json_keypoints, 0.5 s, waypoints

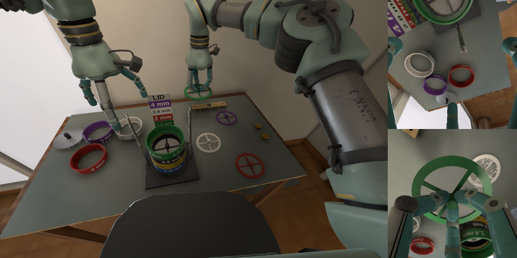R 606 -49 238, 0 0 -100, -98 -19 0, 9, tips 0 -13 146, 10 6 146, -11 7 146. L 415 178 308, 0 0 -100, -97 -24 0, 138, tips 0 77 147, 66 -38 147, -67 -38 146. Base. Head -3 47. Camera 106 -3 538, 68 -4 -73, -6 -100 0
{"right": {"points": [606.1, -49.3, 357.8, 620.8, -46.5, 237.8, 591.9, -52.1, 237.7], "thumb": [0.0, -12.8, 145.6], "index": [10.5, 5.5, 145.7], "middle": [-11.5, 7.1, 145.8]}, "left": {"points": [415.1, 177.8, 427.6, 338.8, 159.0, 307.5, 491.8, 196.6, 307.7], "thumb": [0.0, 76.6, 146.5], "index": [66.3, -38.4, 146.9], "middle": [-66.8, -38.4, 146.3]}, "base": [0.0, 0.0, 0.000], "head": [-0.056, 0.816]}

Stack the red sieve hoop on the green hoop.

{"right": {"points": [515.9, 7.1, 448.1, 529.4, 9.7, 328.1, 501.9, 4.4, 328.1], "thumb": [0.0, 5.4, 134.8], "index": [-14.4, -8.5, 127.0], "middle": [13.5, -7.5, 127.9]}, "left": {"points": [424.9, 288.5, 337.4, 349.9, 265.3, 217.5, 499.5, 312.3, 217.3], "thumb": [0.0, 76.7, 146.5], "index": [66.2, -38.0, 146.1], "middle": [-66.0, -38.5, 146.2]}, "base": [0.0, -0.2, 0.000], "head": [-0.059, 0.816]}
